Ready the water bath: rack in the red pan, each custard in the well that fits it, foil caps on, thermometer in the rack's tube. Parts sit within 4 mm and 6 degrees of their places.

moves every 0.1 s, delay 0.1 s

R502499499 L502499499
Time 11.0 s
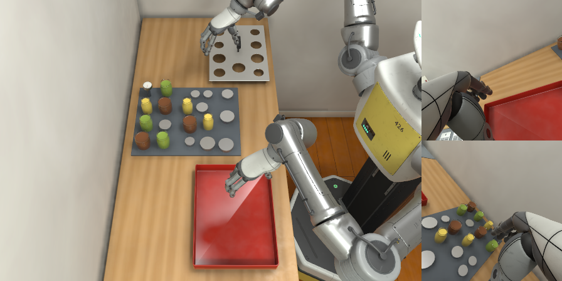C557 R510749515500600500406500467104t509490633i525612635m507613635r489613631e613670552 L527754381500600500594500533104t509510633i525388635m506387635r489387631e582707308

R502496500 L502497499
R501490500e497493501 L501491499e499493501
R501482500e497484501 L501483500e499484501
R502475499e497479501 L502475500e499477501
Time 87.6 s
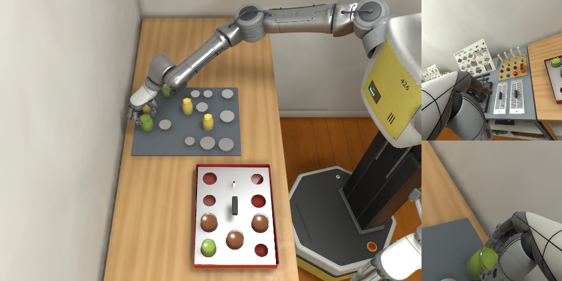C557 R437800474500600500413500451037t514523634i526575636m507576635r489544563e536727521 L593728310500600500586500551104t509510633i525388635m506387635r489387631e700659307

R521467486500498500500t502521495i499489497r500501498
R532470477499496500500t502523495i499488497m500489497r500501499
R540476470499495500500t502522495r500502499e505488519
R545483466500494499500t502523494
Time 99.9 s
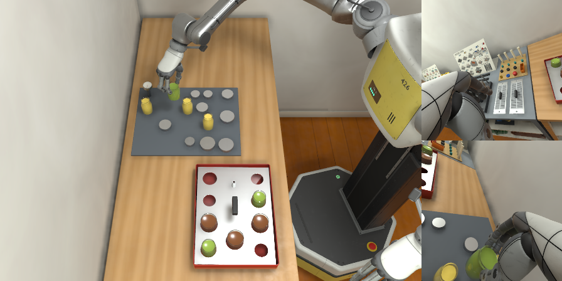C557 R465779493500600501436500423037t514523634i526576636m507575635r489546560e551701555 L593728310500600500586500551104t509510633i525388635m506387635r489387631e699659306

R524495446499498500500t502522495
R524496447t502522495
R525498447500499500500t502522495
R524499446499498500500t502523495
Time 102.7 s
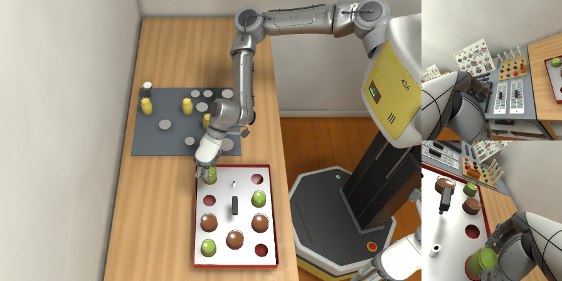C557 R498797413500600500442500418037t514523634i526576636m506575635r489546560e536728518 L594728310500600500586500551104t509510633i525388635m506387635r489387631e699659306

R500512501t502522495e500505495
R500507501t502522495
R501502501t502522495
Rt502522495i498488497
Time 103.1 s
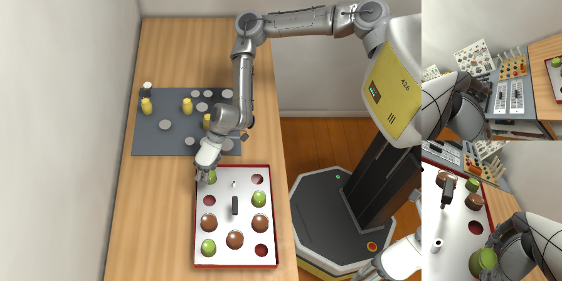C557 R498802413500600500442500418037t514523634i526576636m506575635r489546560e536730517 L593729310500600500586500551104t509510633i525388635m506387635r489387631e699659306

Rt502522495
Rt502522495
Rt501517497i499491498m500492498
Rt500506499i500497499m500497499
Rt500499500i500501500m500501500
hold
Ri500501500m500501500
Rt500499500i500501500m500501500
Rt500498500i500503500m500503500
Rt499494500i500507500m500508500r500499503
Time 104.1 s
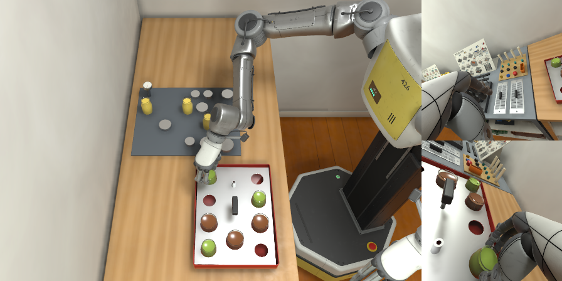C557 R498802413500600500442500418042t514520634i526578636m506577636r489546560e536730517 L594728310500600500586500551104t509510633i525388635m506387635r489387631e699659306

R501497501i500507500r500498506
R501490501t500498500r500498508
R500481503r500498507
R501474511500501500500i499500500m501501500r500499505
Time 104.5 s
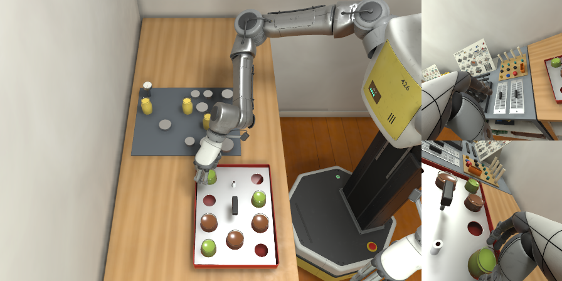C557 R498800413500600500442500418054t513516634i526585636m506585636r489544567e536729517 L593728310500600500586500551104t509510633i525388635m506387635r489387631e699659306

R501472522
R500477537500503500500
R500483549500504500500
R500490555500505499500e515484542
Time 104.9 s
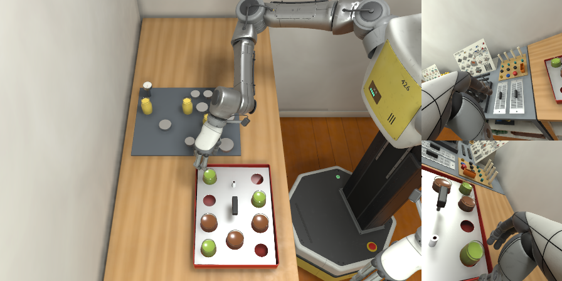C557 R498790424499600500440499420053t513516634i525585636m507585636r489543571e537722526 L594729309500600500586500551104t509510633i525388635m506387635r489387631e699659306

R500494556500506499500e518484542
R501499556500506499500e521487541
R501500556501506500500e523489539
R501501556501506500500e524489536
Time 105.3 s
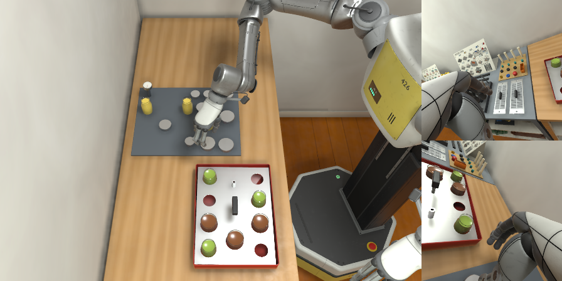C557 R497788444500600499434499425053t513516634i525585636m507585636r489543571e545717544 L594728310500600500586500551104t509510633i525388635m506387635r489387631e699659306

R500502555500506499500e524487533
R500504552500505499500
R500507546500504500500
R500510531
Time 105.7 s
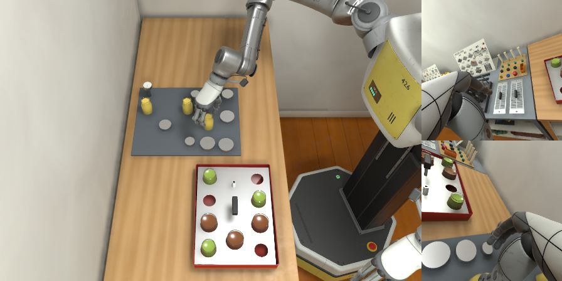C557 R497789468500600500428500431053t513516634i525585636m507585636r489543571e555712559 L594728310500600500586500551104t509510633i525388635m506387635r489387631e699659306

R501512516
R501508506
hold
hold
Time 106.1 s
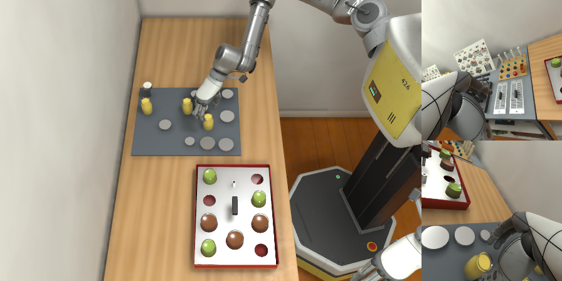C557 R497793475500600500427500432053t513516634i525585636m507585636r489543571e559712563 L593728310500600500586500551104t509510633i525388635m506387635r489387631e699659306

hold
R501499500
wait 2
R501500499
hold
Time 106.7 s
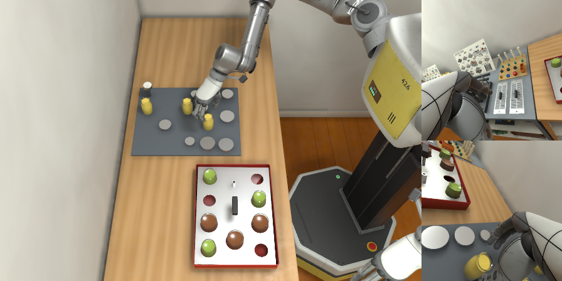C557 R497793474500600500427500432053t513516634i525585636m507585636r489543571e559712563 L593728310500600500586500551104t509510633i525388635m506387635r489387631e699659306

hold
hold
R500505501t501504500i500496500m500496500
R500512501t501505500i500495500m500495500
R500514501t501505500i500495500m500495500
